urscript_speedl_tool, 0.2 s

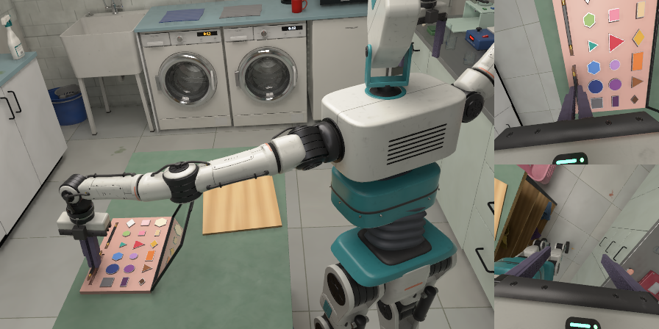R 505 571 1421, 0 100 0, 93 0 37, 128. L -517 922 946, -7 100 -2, 100 7 -6, 7. Base. Camera 963, -5 55 83, 100 8 0

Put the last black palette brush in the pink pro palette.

speedl(in_tool([0.000, 0.000, 0.000, 0.00, 0.00, 0.00]), a=5) # right
rq_move(0) # right
speedl(in_tool([-0.007, -0.003, 0.007, 0.00, 0.00, 0.00]), a=5) # left
rq_move(255) # left
set_base([0.000, 0.000, 0.00])
